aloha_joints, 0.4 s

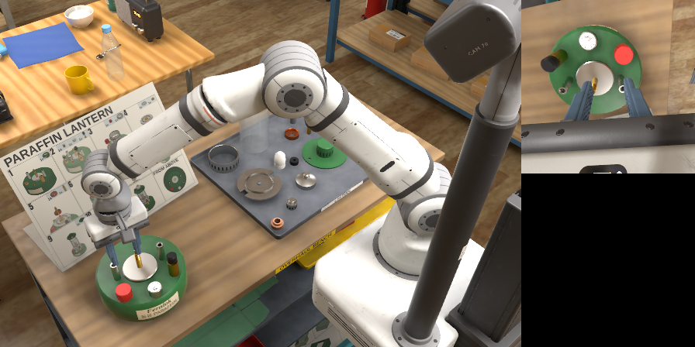R joints -56 38 87 0 55 60, 400 498 175, 0 0 -100, 8 100 0, 40. Torso joints 559. Base. Camera -321 721 1074, 56 -45 -69, -63 -78 0
[-0.970, 0.669, 1.512, 0.005, 0.960, 1.047, 0.36, 0.559, 0.000, 0.000, 0.000]

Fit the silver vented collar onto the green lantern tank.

[-0.818, 0.611, 1.647, 0.006, 0.891, 0.689, 0.81, 0.559, 0.000, 0.000, 0.000]
